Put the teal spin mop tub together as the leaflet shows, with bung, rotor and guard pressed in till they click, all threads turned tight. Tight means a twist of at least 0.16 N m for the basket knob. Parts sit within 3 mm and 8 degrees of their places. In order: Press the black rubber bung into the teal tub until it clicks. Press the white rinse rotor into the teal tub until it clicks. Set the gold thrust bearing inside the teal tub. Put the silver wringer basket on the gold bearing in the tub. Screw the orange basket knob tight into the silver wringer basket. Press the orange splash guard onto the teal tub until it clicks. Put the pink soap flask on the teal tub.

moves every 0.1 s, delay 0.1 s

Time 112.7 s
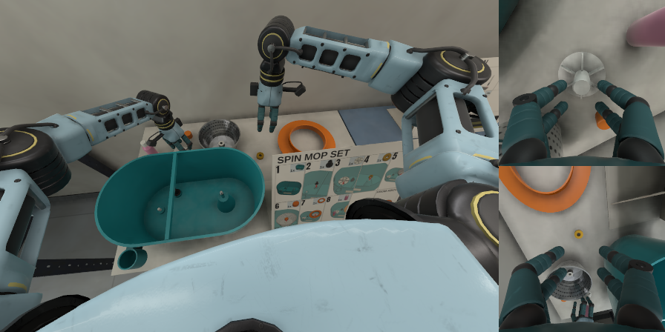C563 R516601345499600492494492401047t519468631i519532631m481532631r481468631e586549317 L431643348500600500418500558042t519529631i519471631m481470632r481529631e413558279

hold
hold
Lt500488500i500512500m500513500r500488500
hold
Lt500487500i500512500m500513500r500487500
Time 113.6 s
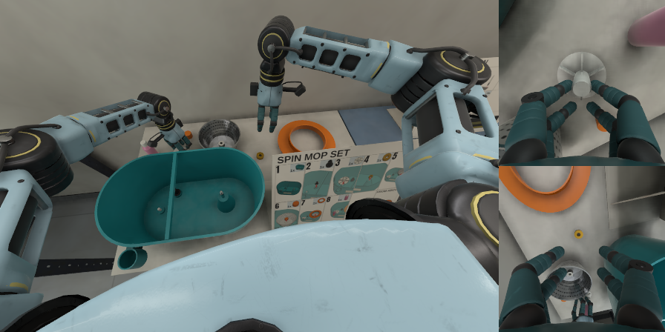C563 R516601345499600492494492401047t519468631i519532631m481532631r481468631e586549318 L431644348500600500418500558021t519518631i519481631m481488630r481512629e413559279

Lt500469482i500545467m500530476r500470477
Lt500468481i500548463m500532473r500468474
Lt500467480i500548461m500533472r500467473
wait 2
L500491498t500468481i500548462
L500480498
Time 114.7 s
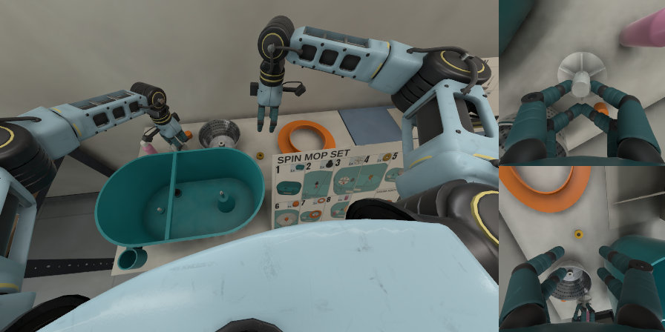C563 R516601345499600492494492401047t519468631i519532631m481532631r481468631e586549317 L431633348500600501418500558018t519516630i519482631m481495626r481504626e410552278

L499432487t500469482i500547463m500532474r500469474e487461488
L499433481e485465485
L498436473e482468480
L496441466499500500500
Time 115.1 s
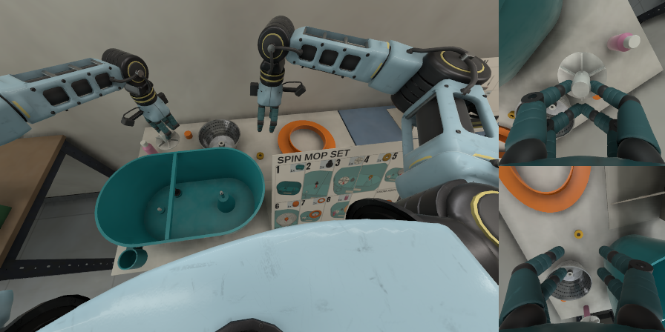C563 R516601345499600492494492401047t519468631i519532631m481532631r481468631e586549317 L431611344500600501418499558018t519516630i519482631m481495626r481504626e404539273

L495452455
L494466446
L493481438
L493493435
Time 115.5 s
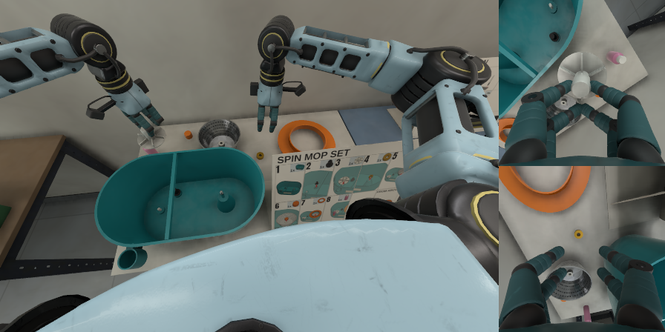C563 R516601345499600492494492401047t519468631i519532631m481532631r481468631e586549318 L430593331500600502418499558018t519516630i519482631m481495626r481504626e394530262

L493501437
L495505443
L496508457
L498509472498500500500
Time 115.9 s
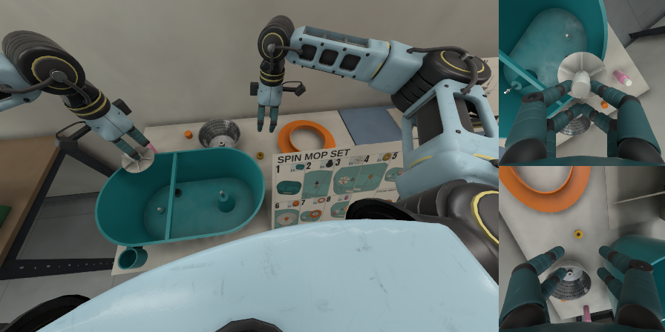C562 R516601345499600492494492401047t519468631i519532631m481532631r481468631e586549318 L428592310500600502418499558018t519516630i519482631m481495626r481504626e385531246

L500507486
L500504494
hold
hold
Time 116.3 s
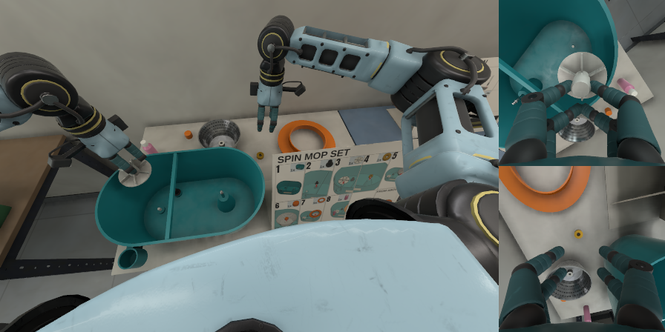C562 R516601345499600492494492401047t519468631i519532631m481532631r481468631e586549318 L427595303500600501418499558018t519516630i519482631m481495626r481504626e382533241

hold
B500499501
B498495511
B496488528
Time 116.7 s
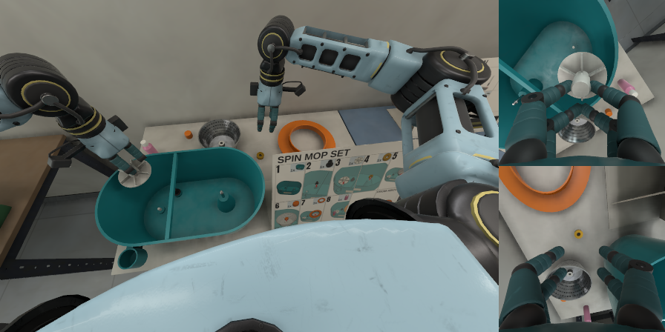C562 R516601345499600492494492401047t519468631i519532631m481532631r481468631e586549318 L427595303500600500418500558018t519516630i519482631m481495626r481504626e382533241

B495481543
B494478548
B495481542
B497487528
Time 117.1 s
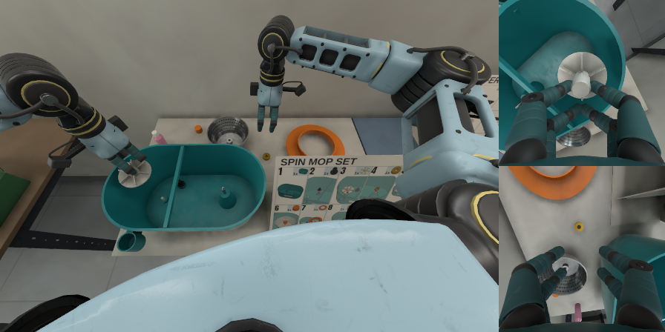C562 R516601345499600492494492401047t519468631i519532631m481532631r481468631e587549317 L427595303500600500418500558018t519516630i519482631m481495626r481504626e381533243

hold
L498501500
hold
hold
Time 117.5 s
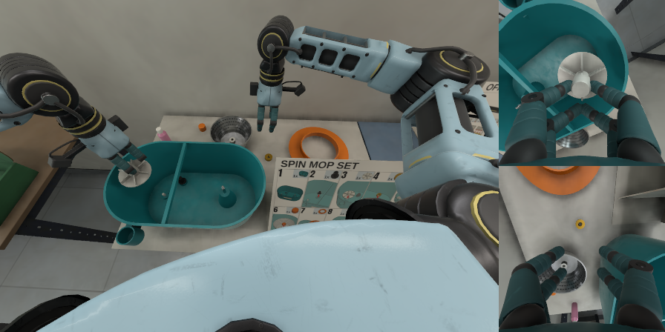C563 R515601345499600492494491401047t519468631i519532631m481532631r481468631e586549318 L427595303500600500418500558018t519516630i519482631m481495626r481504626e382533241

hold
hold
hold
hold
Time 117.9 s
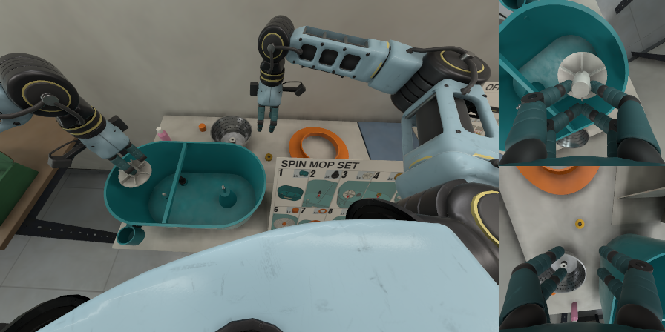C562 R515601345499600492494492401047t519468631i519532631m481532631r481468631e586549318 L427595303500600500418500558018t519516630i519482631m481495626r481504626e382533241

hold
hold
Lt500470483i500547462
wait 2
L500505499
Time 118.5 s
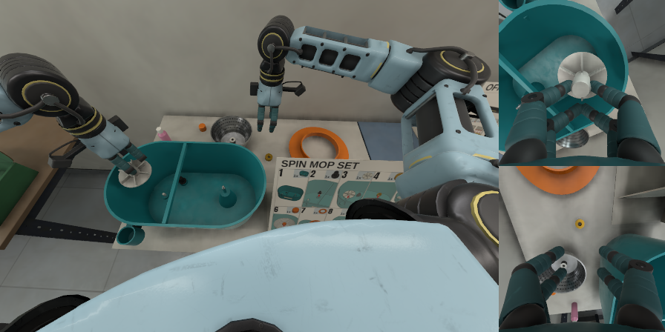C562 R516601345499600492494492401047t519468631i519532631m481532631r481468631e586549318 L427595303500600500418500558018t519516630i519482631m481495626r481504626e382533241

L500511499
L500525499499500499500
L499538499499500498500
L499549499499500497500
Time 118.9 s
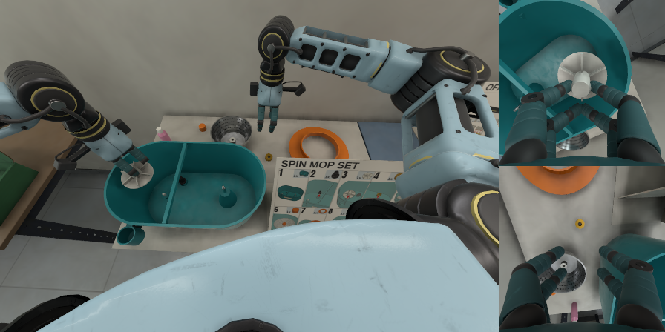C562 R516601345499600492494492401047t519468631i519532631m481532631r481468631e586549318 L427599303500600500418500558018t519516630i519482631m481495626r481504626e382534241

L499555499499500497500
L499556498i500548461
L500554498e503516512
L500547498
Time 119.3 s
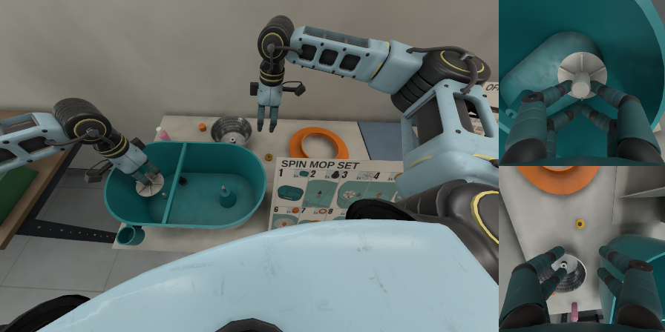C562 R516601345499600492494492401047t519468631i519532631m481532631r481468631e586549318 L427617303503600498418504558018t519516630i519482631m481495626r481504626e382541244

L500539498
L500528499
L501519499
L501510499
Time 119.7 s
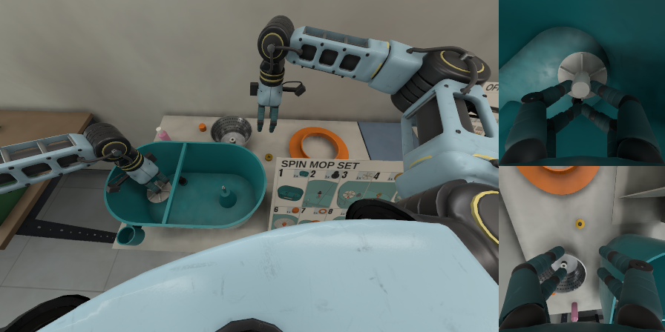C562 R516601345499600492494492401047t519468631i519532631m481532631r481468631e586549318 L426632303504600498418504558018t519516630i519482631m481495626r481504626e383545247

hold
hold
L500500499
hold
hold
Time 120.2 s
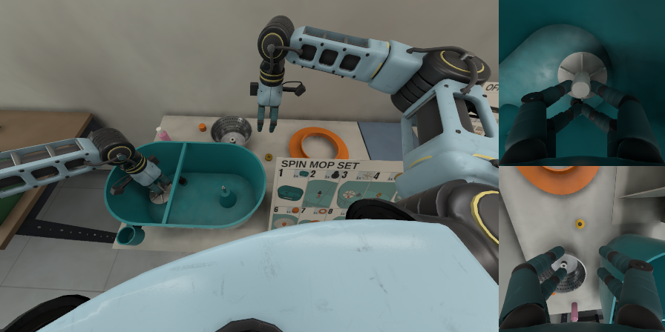C562 R516601345499600492494492401047t519468631i519532631m481532631r481468631e586549318 L427634303504600498418504558018t519516630i519482631m481495626r481504626e383547248

L500502499
L500505499499500500500
L500507499
L500507499
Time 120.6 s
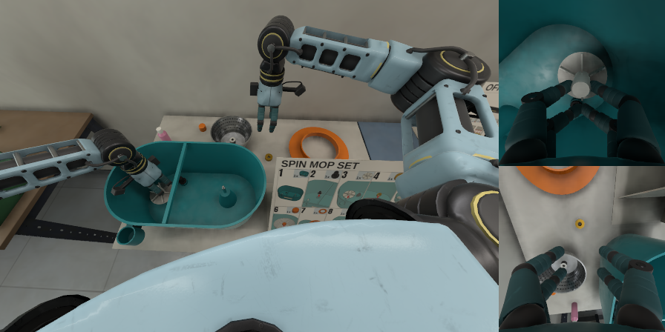C562 R516601345499600492494492401047t519468631i519532631m481532631r481468631e586549318 L427636303504600498418504558018t519516630i519482631m481495626r481504626e383547248

L500507499
L501508499
L501508499
L501508499
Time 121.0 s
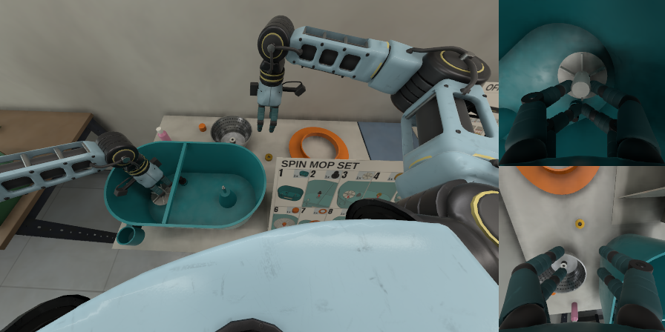C562 R516601345499600492494492401047t519468631i519532631m481532631r481468631e586549318 L426638303504600497418505558018t519516630i519482631m481495626r481504626e384548249

L500508499
L500507499
L500507499
L500507499
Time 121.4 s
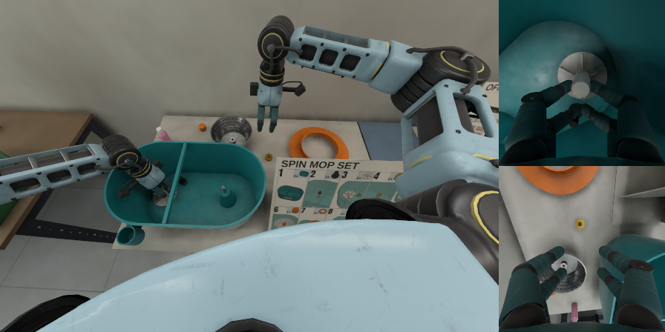C562 R516601345499600492494492401047t519468631i519532631m481532631r481468631e586549318 L426641303504600497418505558018t519516630i519482631m481495626r481504626e384549250

L500509499
L500511499t500470484i500548460m500533473r500468474
Lt500467480i500547463m500533472r500468473
hold
